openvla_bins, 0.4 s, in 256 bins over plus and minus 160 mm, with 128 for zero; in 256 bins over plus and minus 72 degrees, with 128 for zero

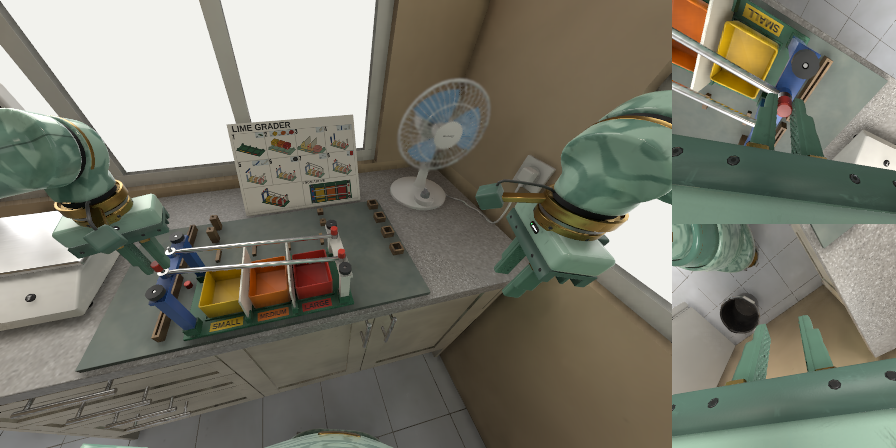R 267 83 346, 0 71 70, 19 -69 70, 31. L -317 70 394, 0 72 69, -88 32 -33, 15. Base. Camera 534, 0 -72 -70

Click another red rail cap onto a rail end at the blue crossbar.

128 128 128 128 128 128 72 129 134 135 128 128 128 0 128 128 128
